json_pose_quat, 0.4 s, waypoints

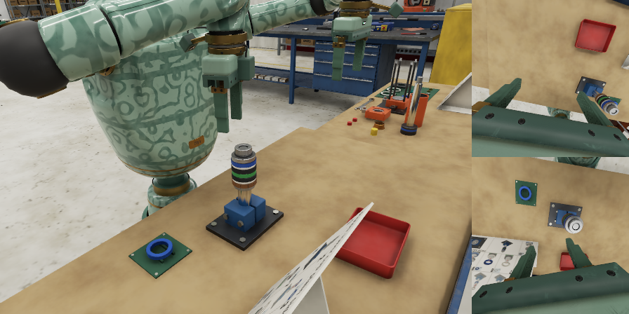R 411 -143 301, 0 0 -100, -34 94 0, 60. L 486 210 332, 0 0 -100, 0 -100 0, 110. Base. Camera 787 -565 510, -58 67 -46, 77 64 -4
{"right": {"position": [0.411, -0.143, 0.301], "rotation": [0.002, 0.174, -0.985, 0.001], "gripper": 0.060}, "left": {"position": [0.486, 0.210, 0.332], "rotation": [0.000, 1.000, 0.000, 0.000], "gripper": 0.110}, "base": [0.000, 0.000, 0.000]}

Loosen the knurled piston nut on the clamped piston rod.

{"right": {"position": [0.403, -0.122, 0.303], "rotation": [-0.002, -0.255, -0.967, 0.001]}}
